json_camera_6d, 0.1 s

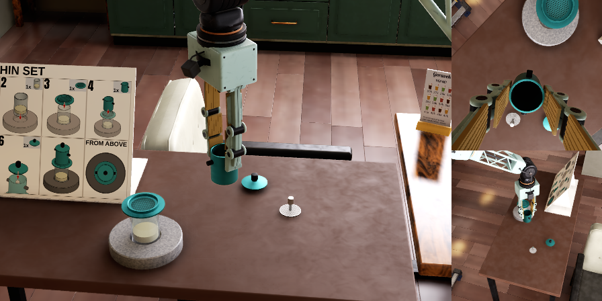R -4 1 1444, 2 85 52, -53 -43 73, 55. Camera 938, -1 -86 -52
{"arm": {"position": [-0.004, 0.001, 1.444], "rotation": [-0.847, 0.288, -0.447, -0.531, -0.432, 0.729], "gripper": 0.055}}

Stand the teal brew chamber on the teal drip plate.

{"arm": {"position": [-0.056, 0.004, 1.424], "rotation": [-0.792, 0.321, -0.519, -0.610, -0.403, 0.683], "gripper": 0.052}}
